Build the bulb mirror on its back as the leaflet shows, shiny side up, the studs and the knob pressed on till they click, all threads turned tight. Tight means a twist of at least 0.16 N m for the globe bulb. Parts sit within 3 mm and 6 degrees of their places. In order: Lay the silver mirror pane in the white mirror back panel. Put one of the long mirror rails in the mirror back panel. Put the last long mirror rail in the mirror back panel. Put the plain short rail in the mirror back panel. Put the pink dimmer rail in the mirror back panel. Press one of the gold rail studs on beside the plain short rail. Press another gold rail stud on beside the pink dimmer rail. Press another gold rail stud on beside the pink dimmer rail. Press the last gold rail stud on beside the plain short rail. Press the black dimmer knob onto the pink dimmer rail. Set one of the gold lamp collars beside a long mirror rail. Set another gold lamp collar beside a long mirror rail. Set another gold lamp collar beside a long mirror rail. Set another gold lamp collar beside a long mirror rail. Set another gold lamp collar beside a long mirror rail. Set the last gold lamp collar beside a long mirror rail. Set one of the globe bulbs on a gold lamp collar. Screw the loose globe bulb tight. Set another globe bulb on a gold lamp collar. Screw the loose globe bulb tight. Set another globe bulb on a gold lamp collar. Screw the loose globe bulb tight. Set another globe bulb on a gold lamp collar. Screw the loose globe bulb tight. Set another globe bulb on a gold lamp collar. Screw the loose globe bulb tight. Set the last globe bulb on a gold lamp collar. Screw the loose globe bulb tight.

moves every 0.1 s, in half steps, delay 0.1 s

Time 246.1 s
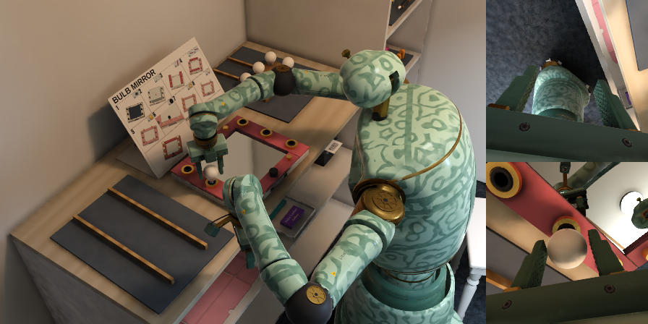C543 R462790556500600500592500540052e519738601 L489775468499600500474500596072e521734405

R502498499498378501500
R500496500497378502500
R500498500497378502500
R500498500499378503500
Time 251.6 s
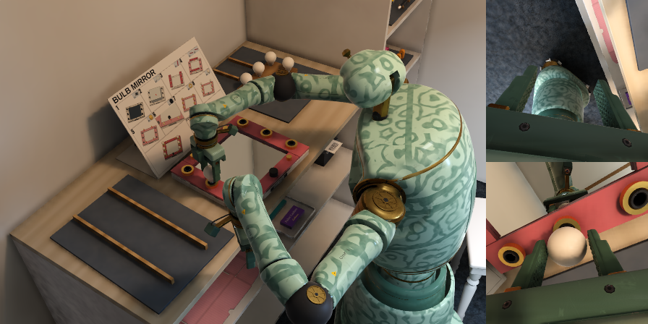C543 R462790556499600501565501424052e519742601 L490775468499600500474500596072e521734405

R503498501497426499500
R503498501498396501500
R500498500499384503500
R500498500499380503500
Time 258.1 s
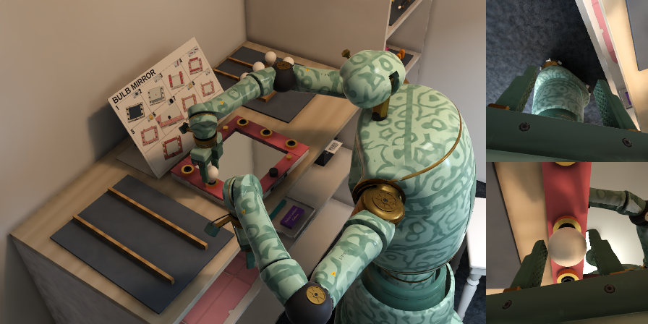C543 R462790556500600500533500594052e519734601 L489775468499600500474500596072e521734405

R501498502498382501500
R500498500498384501500
R501496497498384501500
R503498501499384503500
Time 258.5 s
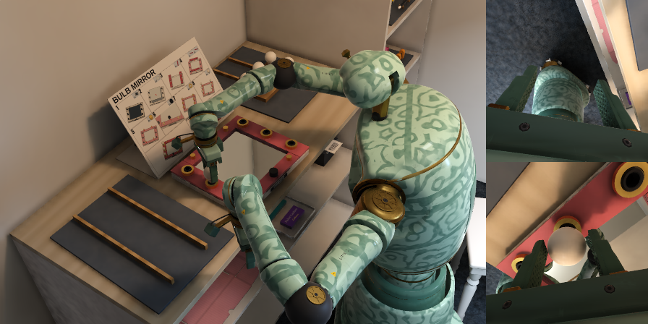C543 R462790556500600500449500586052e519732601 L489775468499600500474500596072e521734405

R500498500499384503500
R500498500498384501500
R502498499498382501500
R501498502498382501500
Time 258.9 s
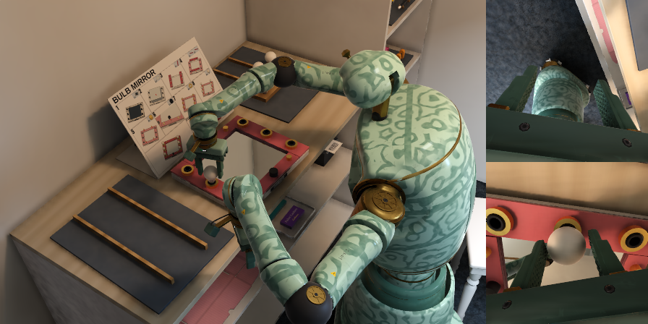C543 R462790556500600500402500518052e519730600 L489775468499600500474500596072e521734405

R501498502499384503500
R502498499499382503500
R502498499498384501500
R502498499500384500500
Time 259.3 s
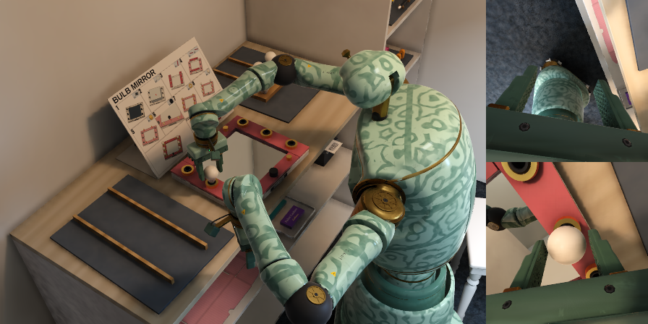C543 R462790556500600500423500436052e520728600 L489775468499600500474500596072e521734405

R500498500501392502500
R500498500500432500500
R502498499500474500500
hold
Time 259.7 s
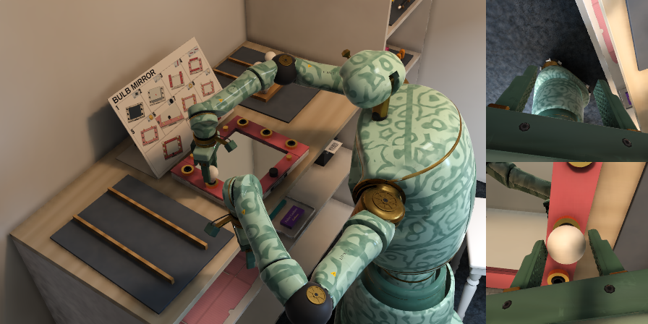C543 R462790556500600500475500403052e520727599 L489775468499600500474500596072e521734405

hold
hold
hold
R501500502
hold
R501498502
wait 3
R501500502500516500495
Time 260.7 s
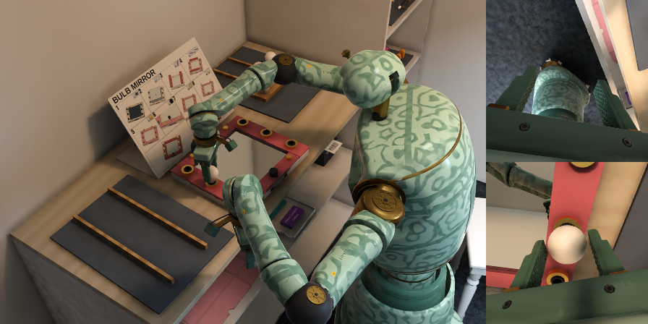C543 R462790557500600500475500403052e520727600 L489775468499600500474500596072e521734405

R501500502500538500500
R502498499500570500495e499514506
R502498499500598500500
R503498501499610498495
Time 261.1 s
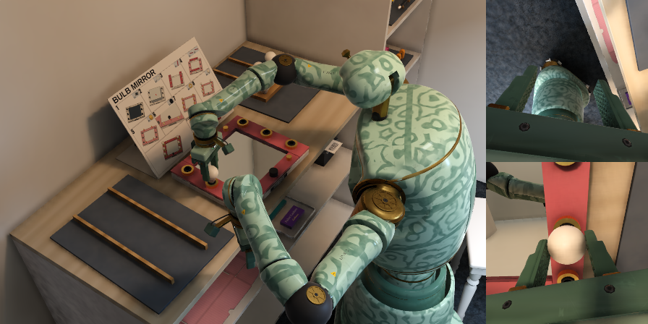C543 R462790556500600500449500414044e520728600 L489775468499600500474500596072e521734405

R503498501501612497500
R503500501501612497495
R501500502502612499500
R501500502502614499500
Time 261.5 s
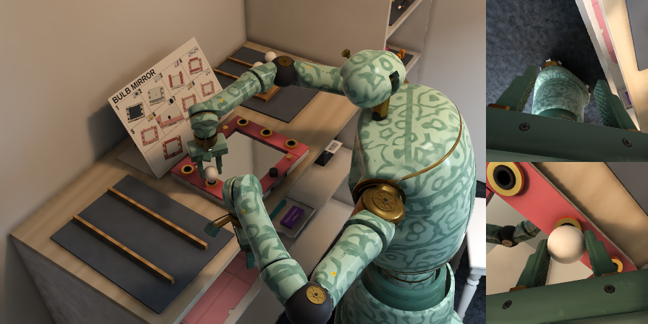C543 R462790556500600500402500478043e520730601 L489775468499600500474500596072e521734405

R501500502501614497500
R501500502501614497500
R501500502500614496500
R501500502500614496500
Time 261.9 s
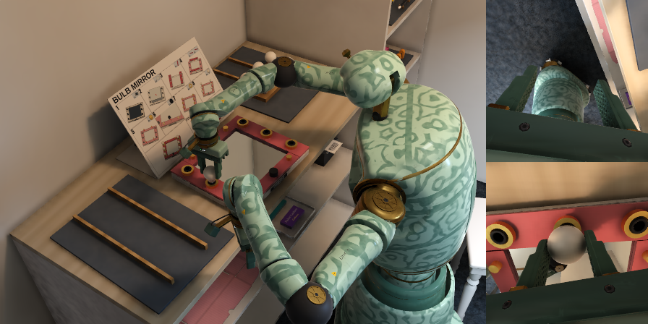C543 R462790556499600500419499558043e520731602 L490775468499600500474500596072e521734405

R501500502500612496500
R501500502501612497500
R501500502501612497500
R499500503501614497500
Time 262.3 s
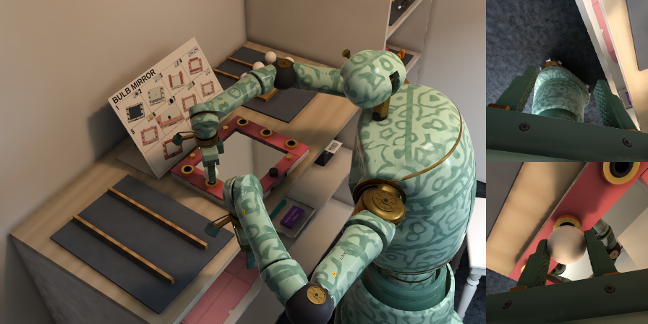C543 R462790556500600500488500599043e519733601 L490775468499600500474500596072e521734404

R499500503501614497500
R499500503502612499500e499518503
R500500504502614499500
R500500504502614499500
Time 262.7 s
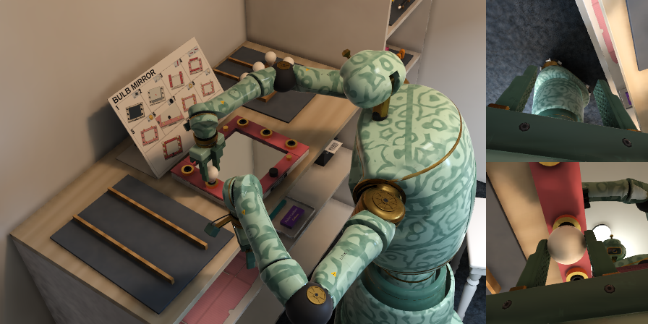C543 R462790556500600500566500575043e519735602 L490775468499600500474500596072e521734405

R500500504503614498500
R500500504502614496500
R502502503502606496500
R502500503502570496500
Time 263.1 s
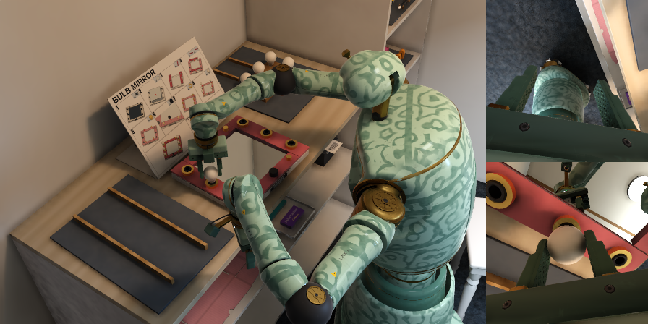C543 R462790556499600499600501502044e519738602 L489775468499600500474500596072e521734405

hold
R502500499
hold
R502500499500504500516
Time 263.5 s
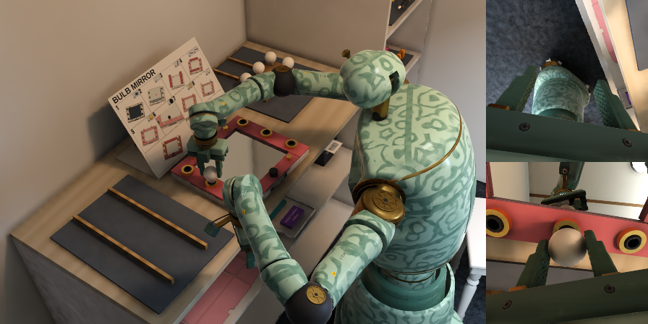C543 R462790557500600500596500473043e519739602 L489775468499600500474500596072e521734405

hold
hold
R500498500
hold
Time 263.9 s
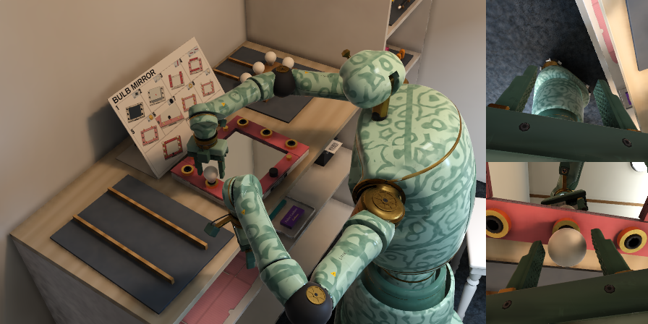C543 R462790557500600500596500472059e519739602 L489775468499600500474500596072e521734405

hold
R502496499
R502480499
R502460503
R509446522498492501500
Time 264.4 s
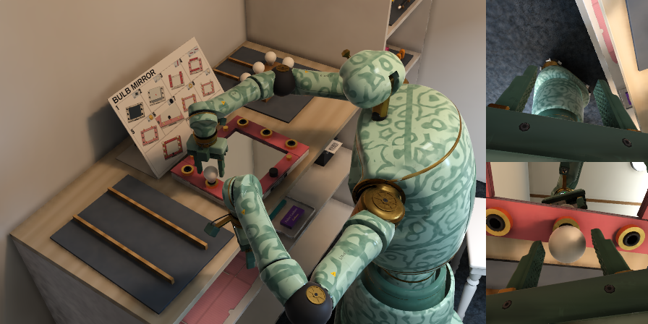C543 R462788557500600500596500472059e519738602 L489775468499600500474500596072e521734405

R518444548498482501500
R530464581500468500500
R540488605500452500500
R545502616500440500500
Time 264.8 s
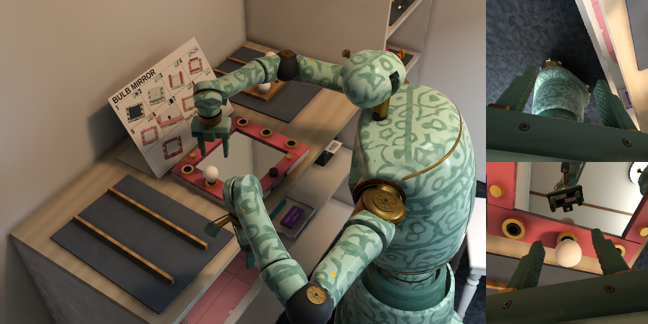C543 R467779569500600500599500489059e522732611 L489775468499600500474500596072e521734405

R547504619500432500500
R548504621500424500500
R548504621500418500500
R547504619500414500500
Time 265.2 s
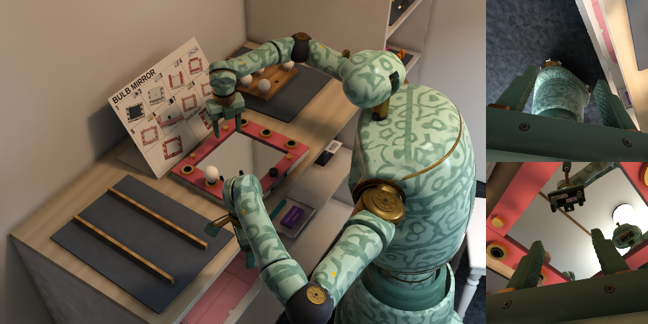C543 R476780595499600500592501540059e534730633 L489775468499600500474500596072e521734404

R545504620500412500500
R545504620500412500500
R547504619500410500500
R546504618500412500500
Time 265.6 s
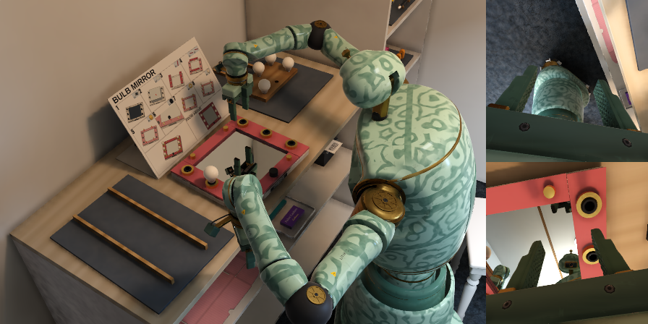C543 R486781620500600500548500588059e550728648 L489775468499600500474500596072e521734405

R547504619501414502500
R547504619501418502500
R547502619500422500500
R546502618500428500500
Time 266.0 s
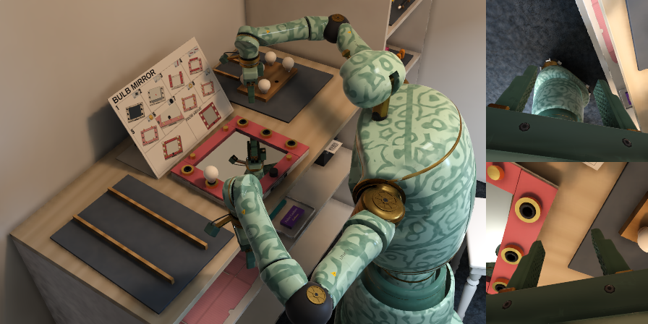C543 R495782646500600499488501599059e565728656 L490775468499600500474500596072e521734405

R543504613501436502500
R536504595501452502500
R530502573503466501500
R520500551502478499500
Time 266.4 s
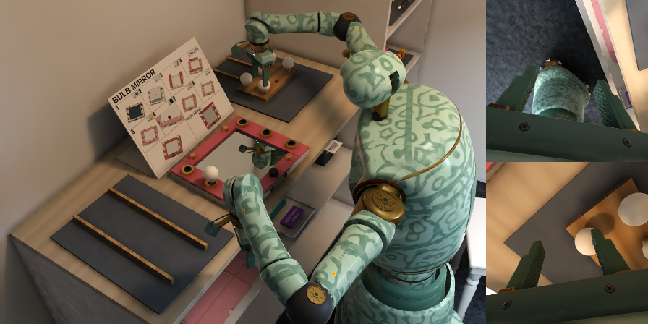C543 R503783668500600499449501586059e575729660 L490775468499600500474500596072e521734405

R513500532502486499500
R508500521
R506500517501496502500
R504498510500496500500
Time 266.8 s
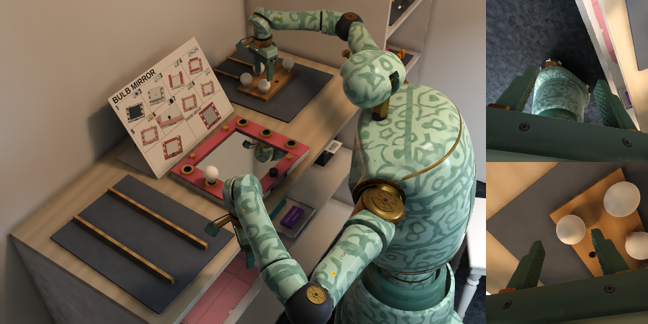C543 R506783675500600500441500581059e577729661 L489775468499600500474500596072e521734405

hold
hold
hold
R501514502501500502500
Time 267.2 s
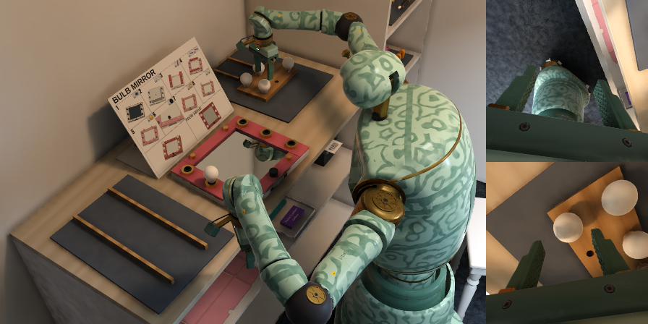C543 R506783676501600500440501580059e577729661 L489775468499600500474500596072e521734405

R501530502
R501542502
R500544500
R500540500
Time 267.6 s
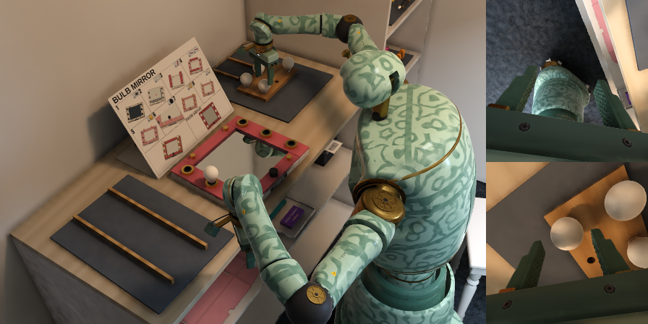C543 R506790676500600500440500580059e577732661 L489775468499600500474500596072e521734405

R502534499
R502524499
R502514499
hold
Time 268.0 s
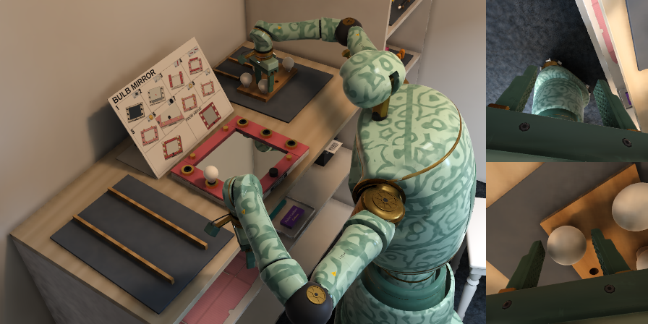C543 R506797676500600500440500580059e577735661 L489775468499600500474500596072e521734405

hold
hold
R501498502501500502460
R501500502501500502460
R500500500500500500460
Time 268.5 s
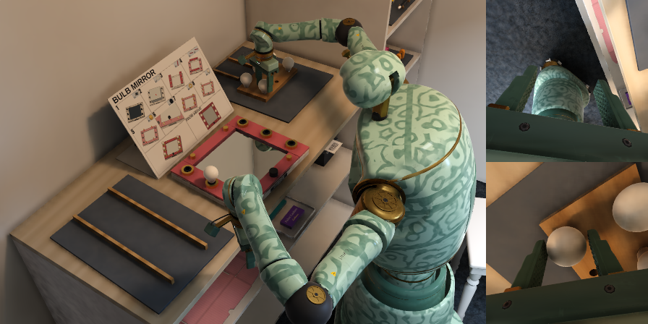C543 R506797676499600500440499580043e577735661 L489775468499600500474500596072e521734405

R502500499500500500490
R502500499500500500490
R502500499500502500490
R502490499
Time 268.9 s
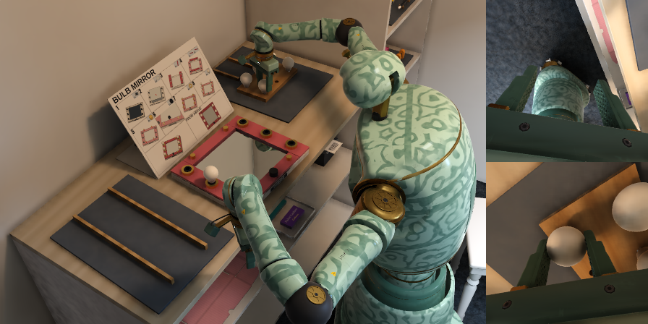C543 R506797676499600501440499580042e577735661 L490775468499600500474500596072e521734405

R502474499
R498454489500496500500
R495442470500490500500
R489450441500476500500
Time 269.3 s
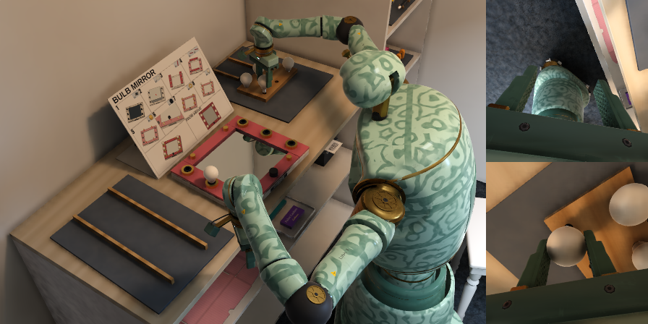C543 R506790674499600501439499579042e578733661 L490775468499600500474500596072e521734405

R483470409499462498500
R479488388499450498500
R478496379500440500500
R478498379498432501500e465480486
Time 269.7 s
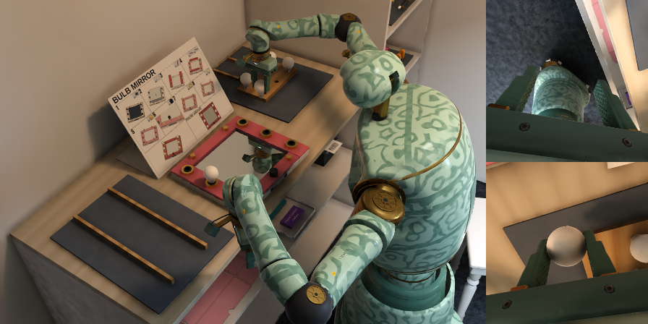C543 R502785655500600501418499557042e575730660 L489775468499600500474500596072e521734405

R480498378497426499500e455478481
R477496377498420501500
R477500377498418501500
R477500377498414501500
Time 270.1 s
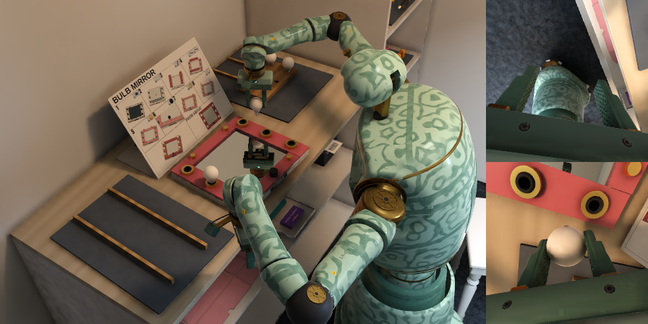C543 R498785629499600501400499505042e566726657 L490775468499600500474500596072e521734405

R479498376498412501500
R480496378498412501500
R479498376498412501500
R477498377497414499500
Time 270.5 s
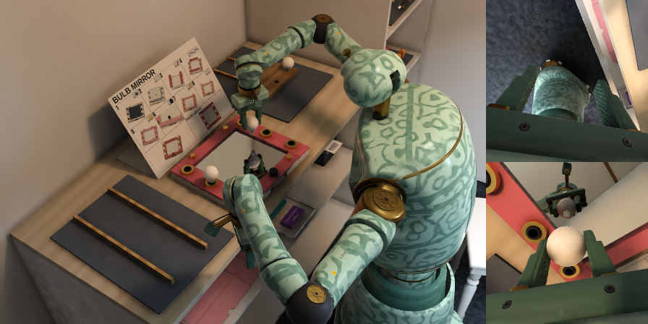C543 R493785603499600501417500444042e553723648 L490775468499600500474500596072e521734405

R477498377497416499500
R477498377498418501500
R478498379497424502500
R480498378497430502500
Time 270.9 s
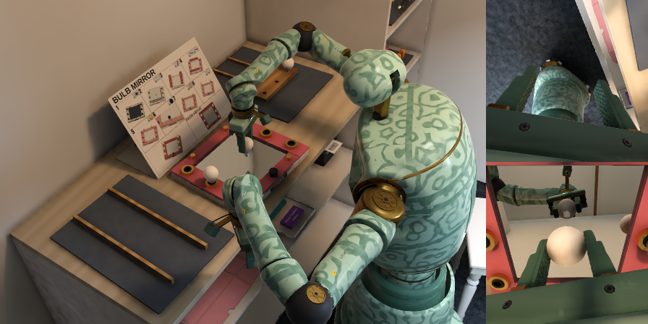C543 R489784577500600500465500406042e537721634 L489775468499600500474500596072e521734405

R479498381498438501500
R483498397498452501500
R487498419498464501500
R490498443498476501500
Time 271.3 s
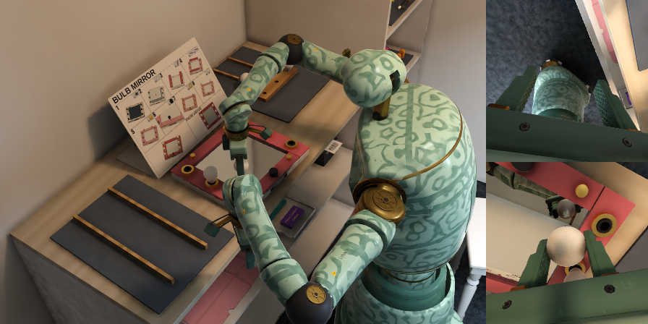C543 R485784554501600500506500400042e526720615 L489775468499600500474500596072e521734405

R493498462498486501500
R495500473498492501500
R497500481500494500500
R499498487
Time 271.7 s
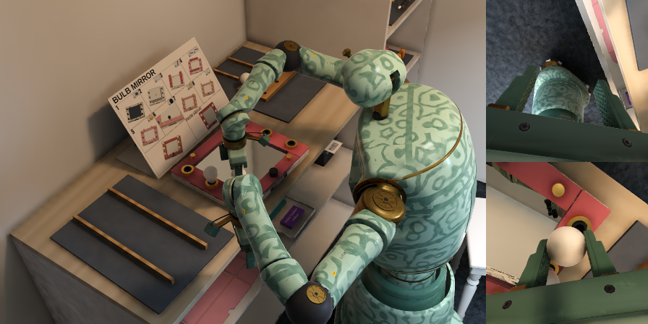C543 R484784546501600499517499401042e523720606 L489775468499600500474500596072e521734405

hold
R500498500499500503500
hold
R500498500500500500500
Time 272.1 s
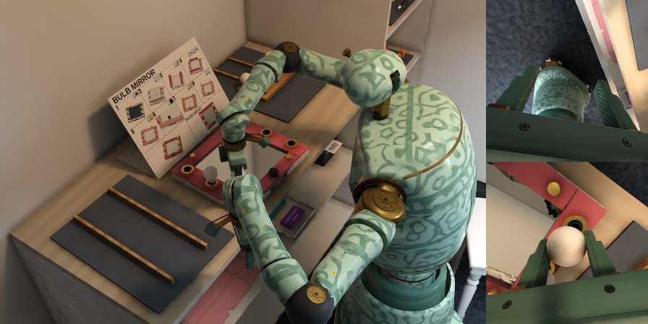C543 R483784545500600499517499402042e523720605 L489775468499600500474500596072e521734405

R502498499
hold
R498502494
R494506483
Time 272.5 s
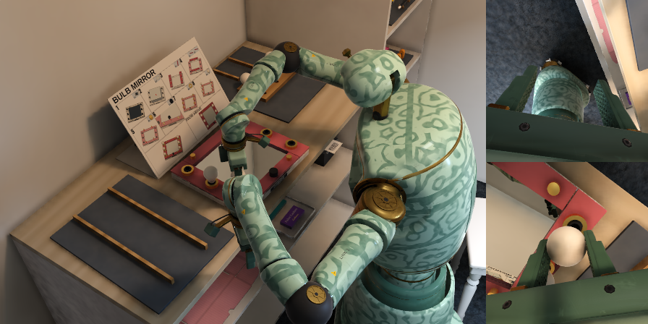C543 R483784544500600499517499402042e523720605 L489775468499600500474500596072e521734405

R494514480
R497520488
R500522496
R500518500
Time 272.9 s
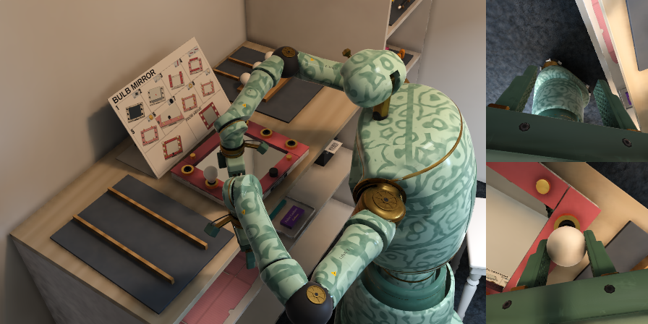C543 R482788541500600500517500402042e521722601 L489775468499600500474500596072e521734405

R500510500
hold
hold
hold
R501502502500550500500
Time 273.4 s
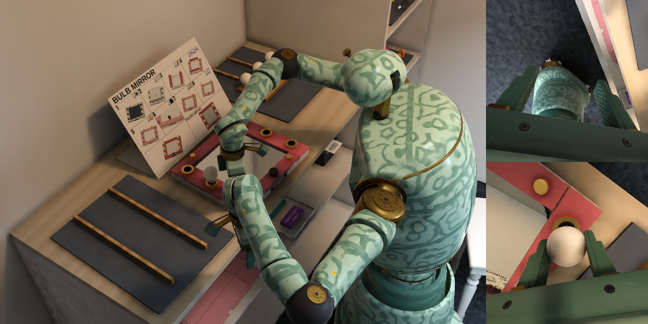C543 R482790541500600500517500402042e521723601 L490775468499600500474500596072e521734405

R501502502502600499500
R501502502502620499500
R502502503501622497500
R502502503501622497500
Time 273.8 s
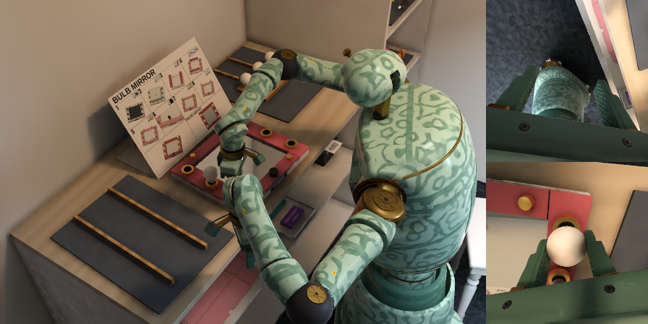C543 R482790541499600499461499408042e521724602 L490775468499600500474500596072e521734405

R502502503502622496500
R502502503502622496500
R502502503502622496500e496518500
R501502502501624494500
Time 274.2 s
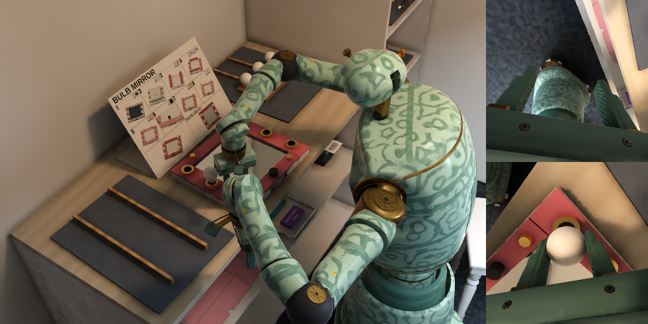C543 R482790541498600499404498472042e521726603 L490775468499600500474500596072e521734405

R501502502500624496500
R501502502500622496500
R501502502498622494500
R501502502497624495500
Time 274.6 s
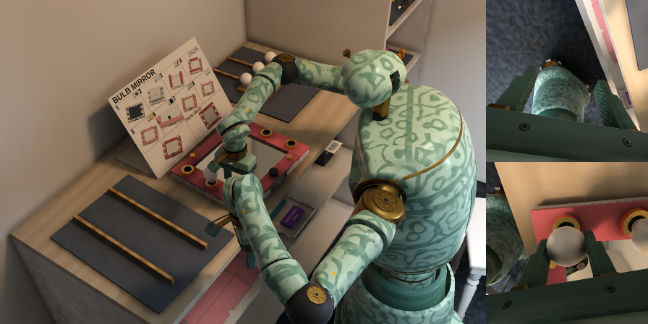C543 R482790541498600501419498558042e520730603 L490775468499600500474500596072e521734405

R501502502498624497500e498530504
R501502502498622497500
R501502502496624498500
R501502502499624498500
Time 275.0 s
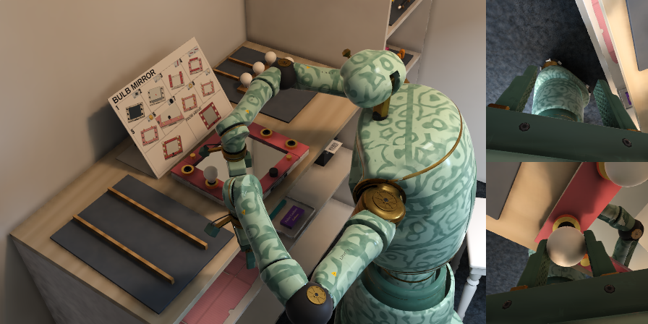C543 R483790541499600501495499600042e519734603 L490775468499600500474500596072e521734404

R499502503499622498500
R499502503500622500500
R500502504502622499500
R500502504502624499500e499532498
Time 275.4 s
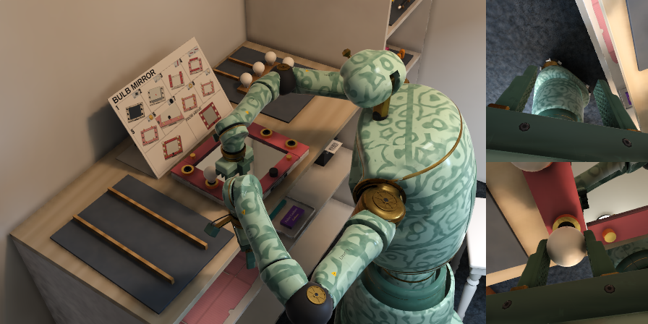C543 R482790541500600500575500567042e519739603 L490775468499600500474500596072e521734405

R500502504502624499500
R500502504501624497500
R502502506501616497500
R503502505501572497500
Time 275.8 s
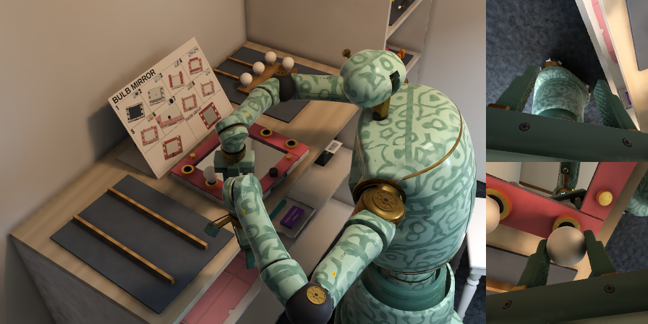C543 R482790541499600500598501482042e519745602 L489775468499600500474500596072e521734405

R503502505501528497500
hold
hold
R501498502500500500500
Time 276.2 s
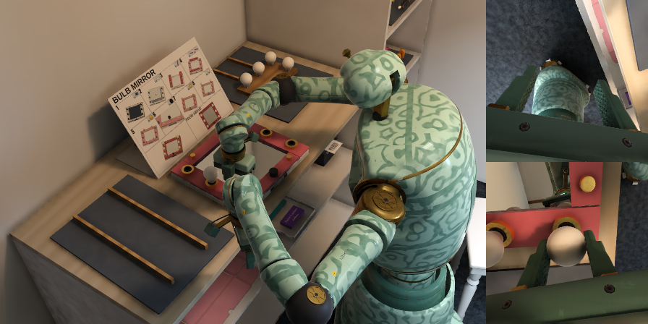C543 R482790541499600500588501452042e519747602 L489775468499600500474500596072e521734405

hold
hold
hold
R501498502
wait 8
R502500503501484497510
R503502505499462498500
R503502505499426498500
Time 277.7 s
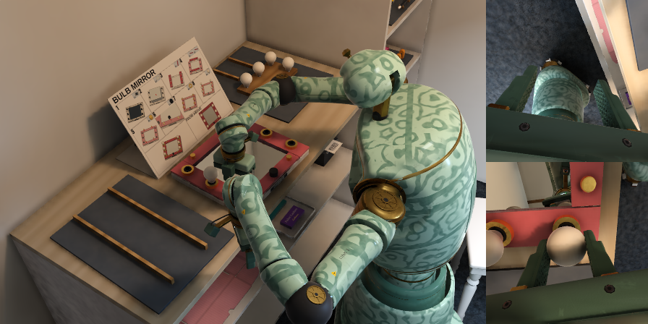C543 R482790541499600500590501456044e519746602 L490775468499600500474500596072e521734405

R501500502498396501500
R502496499498382501500
R502496499498380501500
R500498500498378501500
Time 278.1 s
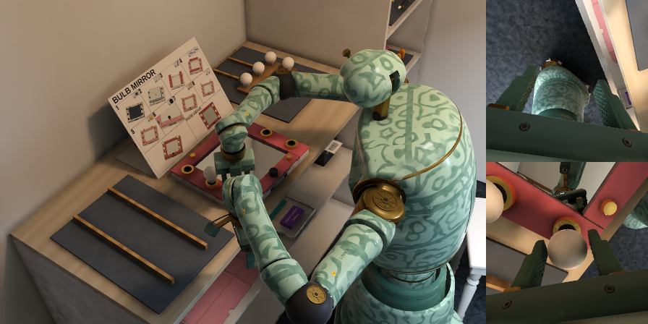C543 R482790541500600500597500523052e519742603 L489775468499600500474500596072e521734405

R500498500498380501500
R500498500498378501500
R500496500498380501500
R500498500498378501500
